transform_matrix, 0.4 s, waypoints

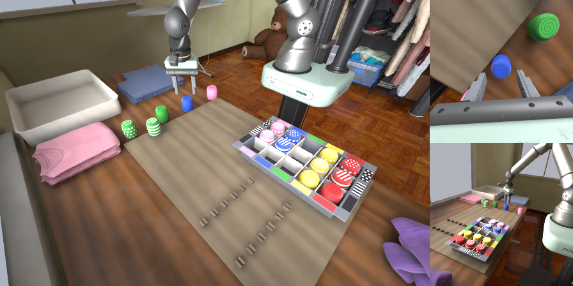R 481 -189 90, 0 0 -100, 71 -71 0, 55. Camera 862 387 450, -49 -53 -69, -73 69 -1
matrix: 0.708 0.706 0.000 0.481 0.706 -0.708 -0.001 -0.189 0.000 0.001 -1.000 0.090; gripper: 0.055

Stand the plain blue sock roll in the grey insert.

matrix: 0.708 0.706 0.000 0.481 0.706 -0.708 -0.003 -0.188 -0.002 0.003 -1.000 0.057
